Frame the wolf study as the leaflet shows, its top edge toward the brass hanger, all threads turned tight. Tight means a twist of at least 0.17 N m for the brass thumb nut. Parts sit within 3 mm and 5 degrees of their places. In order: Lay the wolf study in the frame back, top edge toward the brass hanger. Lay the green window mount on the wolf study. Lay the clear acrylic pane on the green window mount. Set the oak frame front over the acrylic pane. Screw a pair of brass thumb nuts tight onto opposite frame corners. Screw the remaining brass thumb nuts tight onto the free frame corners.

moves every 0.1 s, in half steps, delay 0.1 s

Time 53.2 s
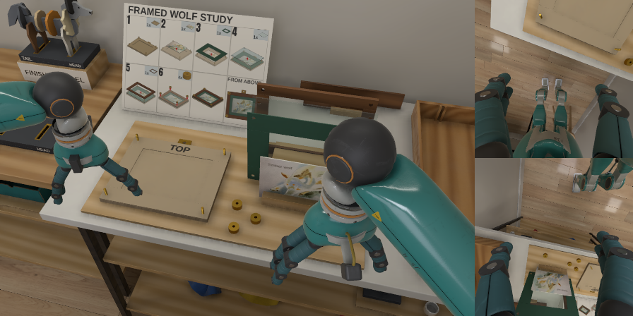C547 R528640327500600500400500494126t500425646i512574647m488574647e569617276 L429661381500600500600500505126t500575645i512426647m488426647e363602344

hold
R500494500 L500492500e497504503
R501478498502500501500e500480496 L501474498502500501500e494508508
R499460497e500464496 L501456498e494500508
R500448496e500456500 L501446498e498490506
R501446498e499452502 L500444500500500500500e502482501
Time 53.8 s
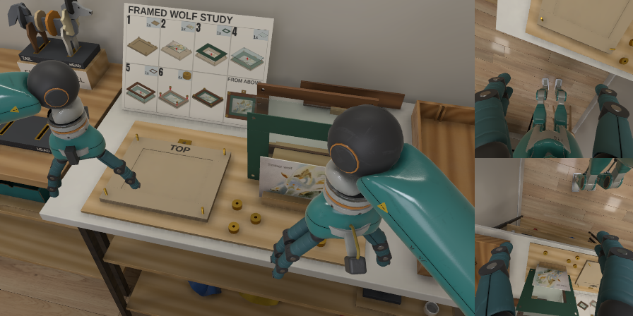C547 R528633326500600501400500494126t500425646i512574647m488574647e569613275 L429654381500600502600500505126t500575645i512426647m488426647e363602346

R500450500e500454500 L500452500e503480497
R500462500e500458500 L500464500e504482495
R500478504e502462496 L499482502498500499500e504490495
R499496506498500499500e501478498 L498504504e504508502
Le499510502
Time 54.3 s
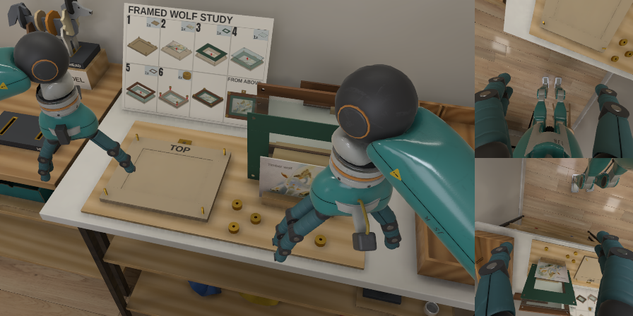C547 R528622327500600501400500494126t500425646i512574647m488574647e569601275 L429643381501600501600499505126t500575645i512426647m488426647e364598345

hold
L500492500500500500500
R501498498
B501500498
B507501489
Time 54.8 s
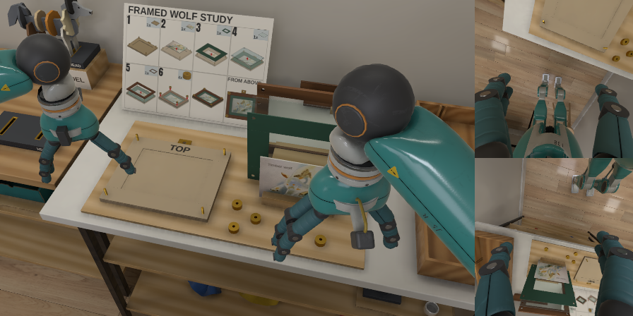C547 R528623327500600500400500494126t500425646i512574647m488574647e569600275 L429645381500600500600500505126t500575645i512426647m488426647e364599345

B517502473
B528502456
B536502443
L502502505 B540503437
B540503436
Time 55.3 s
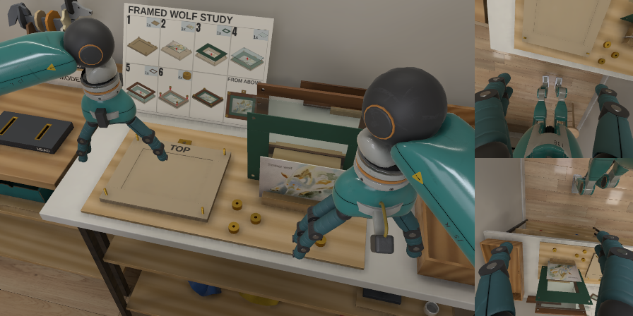C547 R536623326500600500400500508126t500425646i512574647m488574647e570600270 L445645394500600500600500490126t500575645i512426647m488426647e374599364

B537502441
B530502452
B520501468
B508501486
R499498493
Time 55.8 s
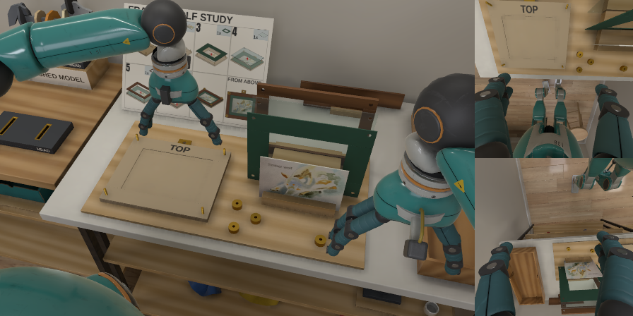C547 R546623323500600500403500526126t500425646i512574647m488574647e569600261 L469645406500600500596500473126t500575645i512426647m488426647e395599391

hold
hold
hold
hold
hold
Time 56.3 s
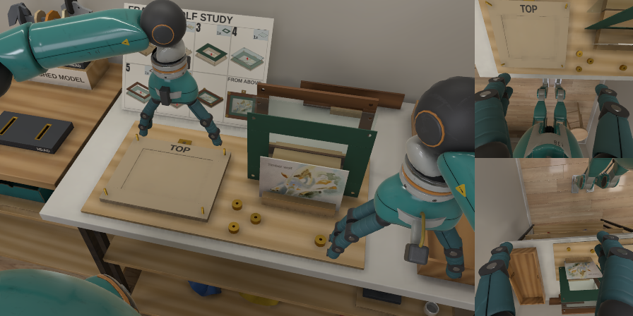C547 R545623322500600500403500526126t500425646i512574647m488574647e568600260 L468645405500600500596500473126t500575645i512426647m488426647e396599391

hold
L500500500
R498502504501500503500
R493506506504498506500
R488510508506494511500
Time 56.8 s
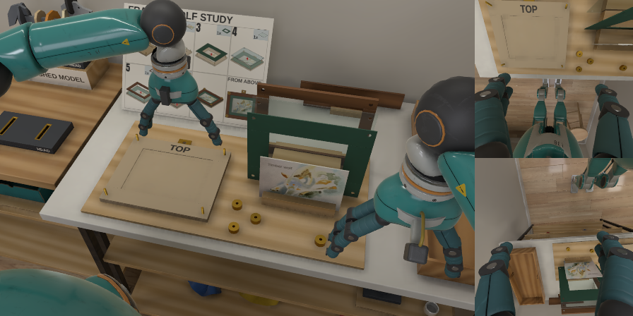C547 R545624323499600501403499526126t500425646i512574647m488574647e569600260 L468645405500600500596500473126t500575645i512426647m488426647e396599391

R483512510509492515500
R478512515513492521500
R474514519517492527500e500516480
R470514524520492530500e502522481
R466512529525492533500e500524474
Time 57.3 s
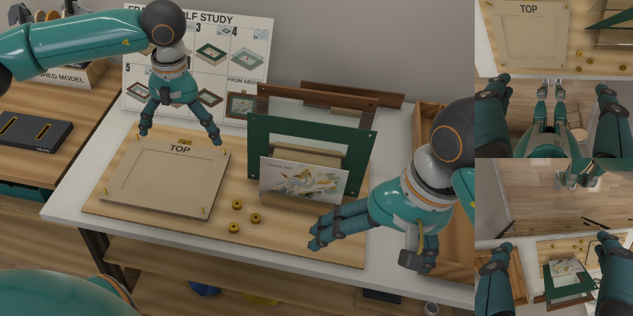C547 R538627327480597511404478517126t500425646i512574647m488574647e568602256 L468645405501600500596500473126t500575645i512426647m488426647e396599391

R462508534530492537500e499526471
R462502538535494541500e498532469
R467494542538498544500e498536469
R473486547541502546500e498542469
R480476552545506547500e499550471
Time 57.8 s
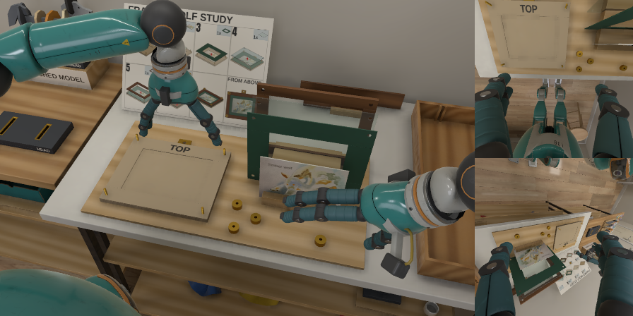C547 R528627338445576535419441501126t500425646i512574647m488574647e568610249 L468645405500600500596500473126t500575645i512426647m488426647e396599391

R492472555547514548500
R509466556549520547500
R524464556549526547500
R539468556545532547500
R557478555541538548500
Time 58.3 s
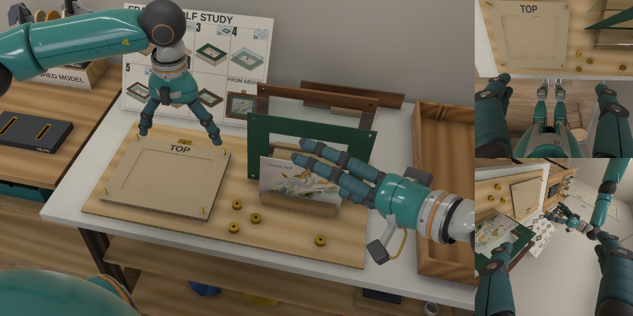C547 R528617354431523569450416479126t500425646i512574647m488574647e567624242 L468645405501600500596500473126t500575645i512426647m488426647e396599391

R571492552534544547500
R580508547527546544500e490572498
R581526543517548542500e488566497
R580548541509548541500e488564503
R574568540501546539500
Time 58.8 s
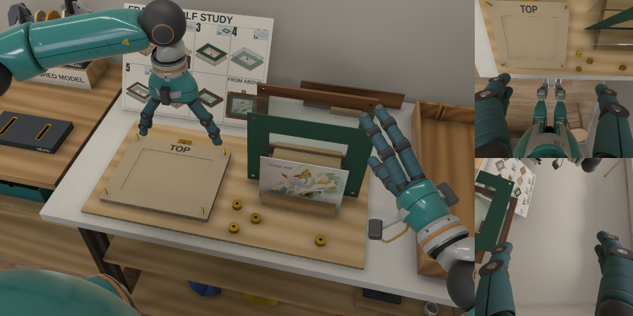C547 R549617368465480591478407472126t500425646i512574647m488574647e565643241 L468645405501600500596500473126t500575645i512426647m488426647e396599391

R562584537491542535500
R547596533486538533500
R531604530481532529500e485556520
R516606529476526527500e486550522
R501604524473520523500e489542521
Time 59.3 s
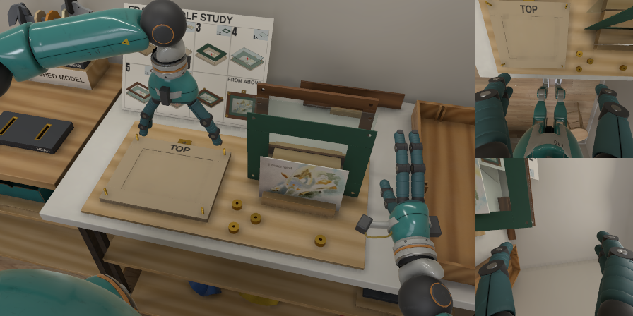C547 R563641378504486599501401486126t500425646i512574647m488574647e562660245 L468645405500600500596500473126t500575645i512426647m488426647e396599391

R490598519474514519500e490536519
R483588514476510516500e490532519
R479574513477508512500e492526518
R478562510480504511500e493520517
R480546507485502509500
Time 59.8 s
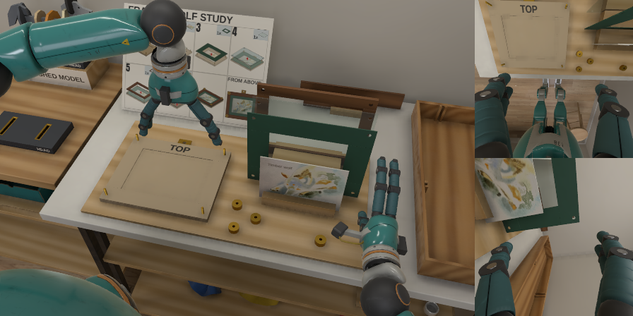C547 R560666383515510598516402508126t500425646i512574647m488574647e558671251 L468645405500600500596500473126t500575645i512426647m488426647e396599391

R486532503489500506500
R491518501
R497506501497500501500
hold
R500498500
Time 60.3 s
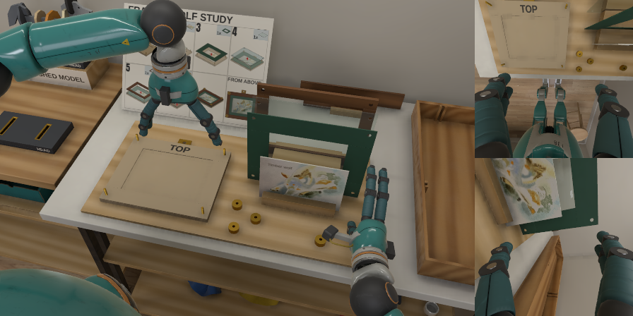C547 R557672384515517597520403514126t500425646i512574647m488574647e557673252 L468645405500600500596500473126t500575645i512426647m488426647e396599391

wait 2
Rt500501500i500499500m500499500
Rt500509500i500491500m500491500
Rt500512500i500488500m500488500
Rt500511500i500489500m500489500
Rt500508499i500490499m500490499
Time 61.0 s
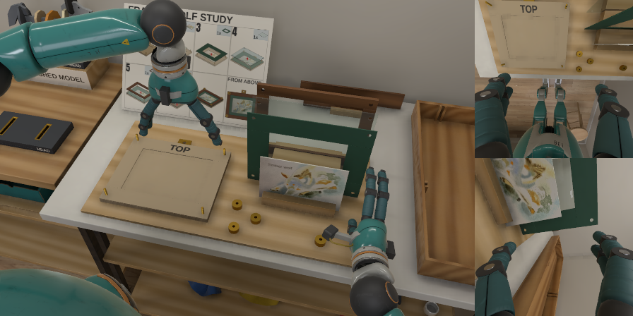C547 R557672383515517597520403514115t500433646i512565647m488565647e558673253 L468645405500600500596500473126t500575645i512426647m488426647e396599391

Rt500506500i500489500m500489500
Rt500506500i500489500m500489500
Rt500506500i500488500m500488500
Rt500507500i500489500m500489500
Rt500508500i500489500m500489500
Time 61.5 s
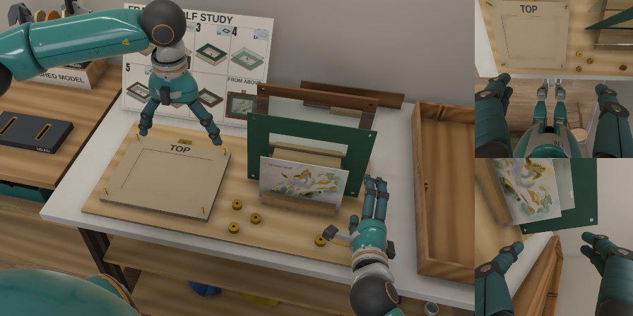C547 R557672383515517597520403514087t500444646i512549647m488549647e558673253 L468645405500600500596500473126t500575645i512426647m488426647e396599391

Rt500509500i500488500m500488500
Rt500509500i500490500m500490500
Rt500509500i500495500m500495500
Rt500508500i500497500m500497500
Rt500506500i500499500m500499500
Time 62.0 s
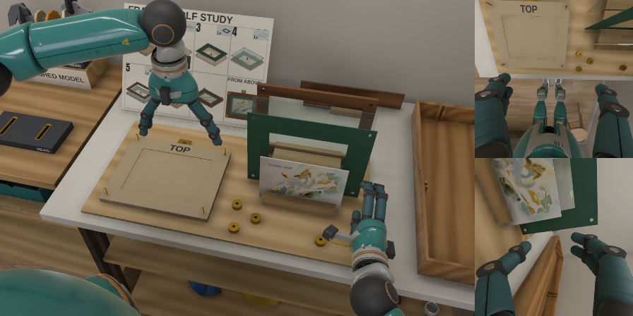C547 R557672383515517597520403514060t500457646i512534647m488534647e558673253 L468645405500600500596500473126t500575645i512426647m488426647e396599391

Rt500508499i500491499m500491499
Rt500504500i500499500m500499500
Rt500508499i500495499m500495499
Rt500502500i500503500m500503500
hold
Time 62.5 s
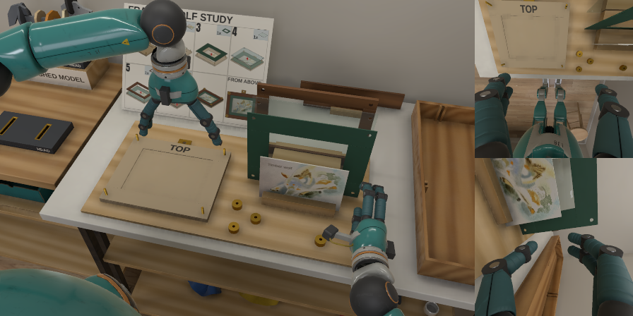C547 R557672383515517597520403514046t500466645i512529647m488529647e558673253 L468645405500600500596500473126t500575645i512426647m488426647e396599391

hold
hold
Rt500499500
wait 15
L503502499504504502500t500495500i500505500m500505500
L508506497509508504500t500488500i500512500m500512500
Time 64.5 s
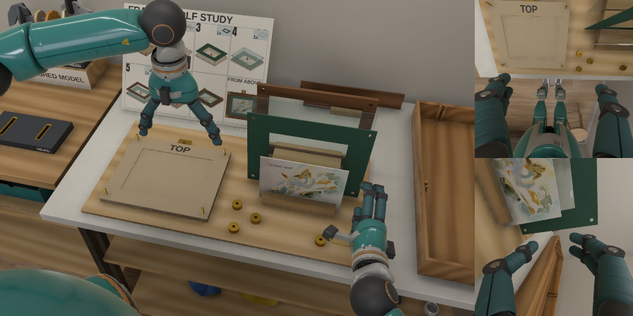C547 R557672383515517597520403514048t500467645i512532646m488532646e558673253 L468645405500600500596500473126t500575645i512426647m488426647e396599391

L513512495517514507500t500488500i500512500m500512500
L518516493524520510500t500490500i500511500m500511500
L524520490531526513500t500493500i500511500m500511500
L526522489535530515500t500495500i500511500m500511500
L528524490537532516500t500495500i500511500m500511500
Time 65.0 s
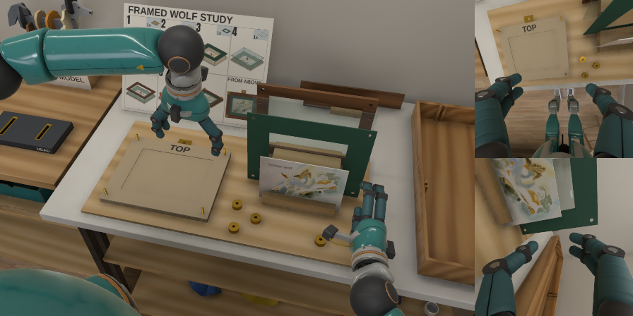C547 R557672383515517597520403514048t500467645i512532646m488532646e558673253 L473649404493597522589516458097t500559646i512445647m488445647e401597389

L528524490537532516500t500494500i500511500m500511500
L526526489537532516500t500492500i500511500m500511500
L526526489538532514500t500492500i500511500m500511500
L526526489538532514500t500491500i500512500m500512500
L526526489537532516500t500491500i500505500m500505500
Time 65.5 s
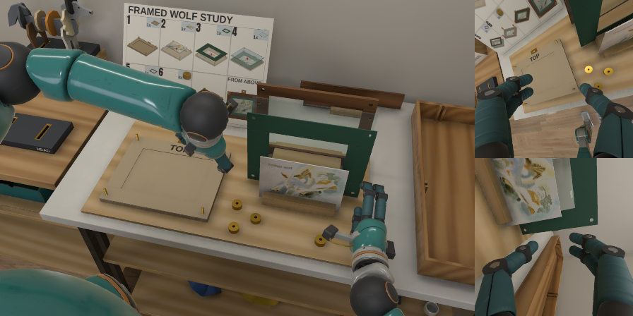C547 R557672383515517597520403514048t500467645i512532646m488532646e558673253 L480656402492582556570545444071t500549646i512461647m488461647e412596385

L526526489537532516500t500491500i500505500m500505500
L525528491537532516500t500491500
L525526491537532516500t500498499i500504499m500504499
L524526490537532516500t500487497i500512497m500512497
L523528492535532515500t500498500i500501500m500501500
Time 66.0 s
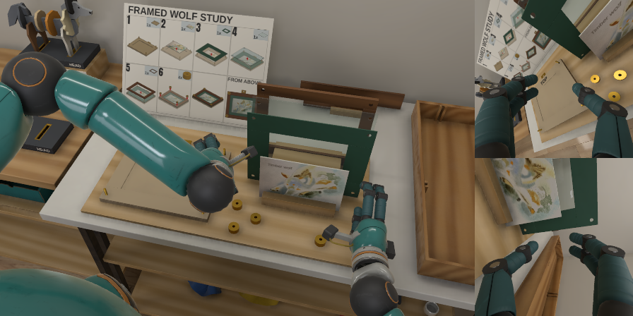C547 R557672383515517597520403514048t500467645i512532646m488532646e558673253 L487662400502557582544573448052t500538646i512468646m488468646e423597379

L525528493535532515500t500488498i500507499m500507499
L525526493538532514500t500501501i500495501m500495501
L523526492538530514500
L520524493531528513500
L518520494528524512500
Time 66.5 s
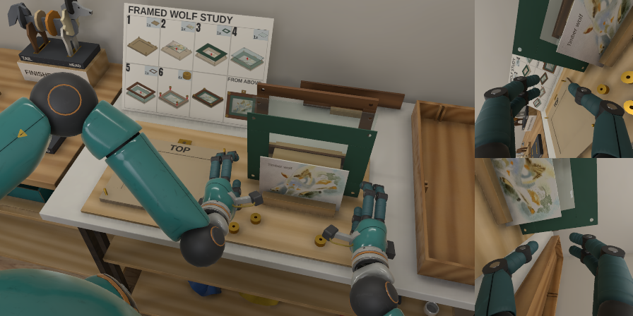C547 R557672383515517597520403514048t500467645i512532646m488532646e558673253 L494669399521528593520593467045t500532645i512470646m488470646e434601372

L512514497520518509500
L507510499513510505500
L503504499506504502500
hold
hold
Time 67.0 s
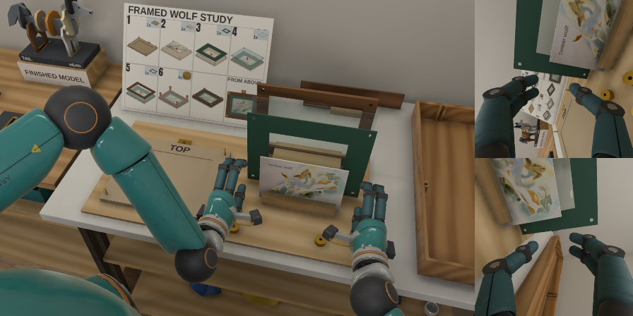C547 R557672383515517597520403514048t500467645i512532646m488532646e558673253 L497672398531517594511597479047t500533646i512469646m488469646e439604369

hold
R500510511505500498500 L504514510505500498500
R499522523512500497500 L508528521512500497500
R497536538519500495500 L514540534519500495500
R497538549522500494500 L516544544522500494500
R499530554517500496500 L517534546517500496500
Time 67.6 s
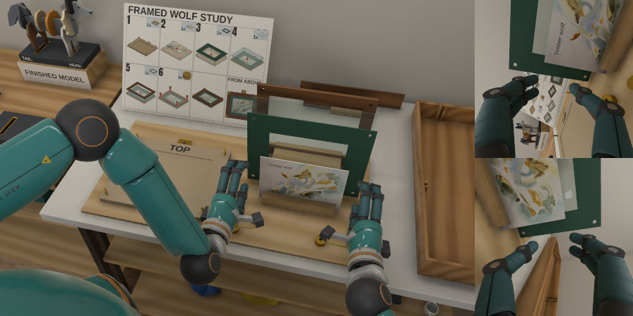C547 R557675388516509598518402506048t500467645i512532646m488532646e551682256 L498676403531509595513598487047t500533646i512469646m488469646e442611368

R500516550508500497500 L517518546510500498500
R498504536 L518506534
R492502523500500500500 L517502516
R486500512 L518500503
R484500506 L517500496
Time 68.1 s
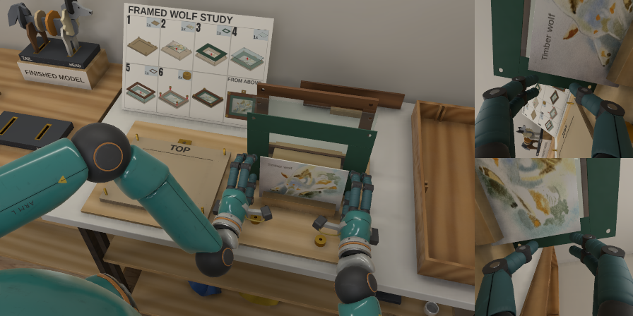C547 R557679399516500599515401498048t500467645i512532646m488532646e545691267 L503681412531500595515599496047t500533646i512469646m488469646e443621367

R485500504 L515500496
R483500504 L515500496
hold
Ri500498500 Lt500502500
Ri500497500 L512498492500504500500
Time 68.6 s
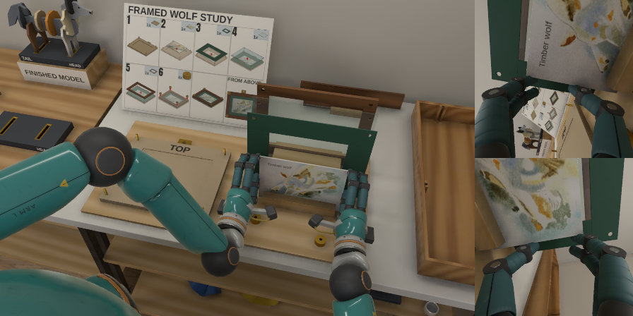C547 R556680400517501598516401498048t500468645i512534647m488532646e543692268 L505681413530500595515599495047t500532645i512467646m488469646e444622366

Rt500498501
Ri500496500
R484496502t500497501 Lt500503500i500502500
R483490504 L514492493
R483482504i500496499 L514484493t500504501
R483470504i500496499 L512472492
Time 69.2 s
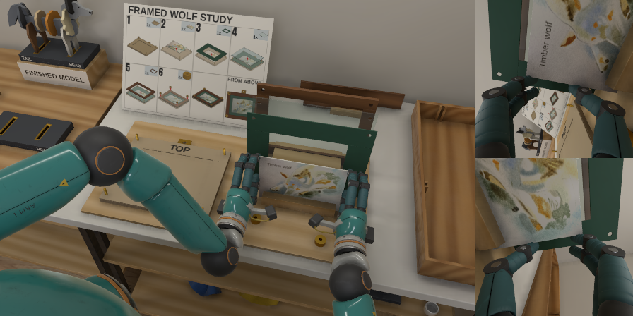C547 R556679400517501598516401498048t500467646i512533647m488532646e544692268 L505681413530500595515599495047t500532645i512467646m488469646e444621366

R481462505 L509462493498504499500
R470458505495496502500 L501460494493502501500
R457458504490496504500t500498500 L486462492488502503500
R440466503482496506500 L469470491479504504500
R425478503475498507500i500497500 L455480489472504505500
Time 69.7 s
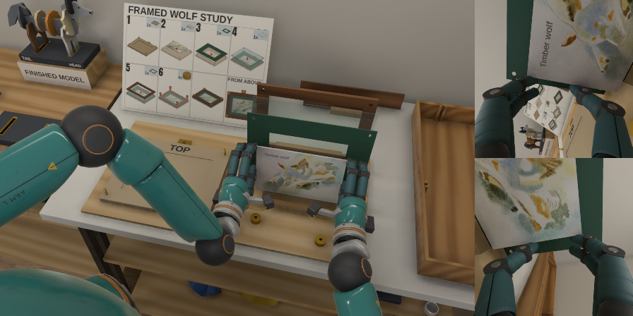C547 R553671400517506598517401503048t500467646i512532646m488532646e549688270 L502673413530505595514599491048t500533646i512468646m488469646e441611368

R414486503470498509500 L444486489468502508500
R409490505467496510500e522480575 L439492491466502509500
R404496511465496511500e515480593 L435498499464504508500
R400502516465496511500t500499499e499486610 L430502505463504506500
R397504523465496511500 L428504511465502507500
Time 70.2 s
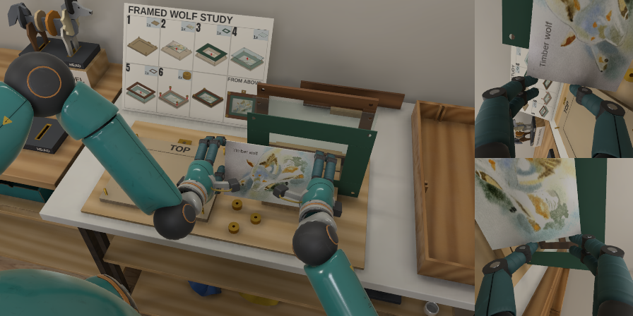C547 R535669400516534593523407530048t500466646i512531647m488532646e555682286 L484671412529534590507593463048t500533646i512468647m488469646e423594378

R395510527464496513500i500499500 L426510514464502508500
R393510531466496514500 L427508519464504508500
R393512533464496513500 L426510521462504508500
R394512533464498513500t500500501 L427512523462504508500i500502500e403472504
R396512534467498512500 L431512525465504507500i500503500e401484503
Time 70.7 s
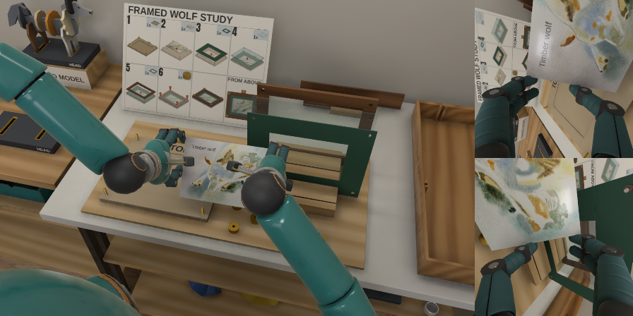C547 R512673407512563577530424558048t500466645i512531647m488532646e546680317 L460674418524563574501576435048t500533646i512467647m488469646e395584385

R400516540467498512500i500500499 L433514530464504508500e404502505
R403518548464498513500 L437518536462504508500e413518506
R409520555464498513500 L442518545463504506500e423526506
R416524560466498514500 L447522549465504507500e442532508
R427526560469500513500i500500501 L458524547465504507500e469534511
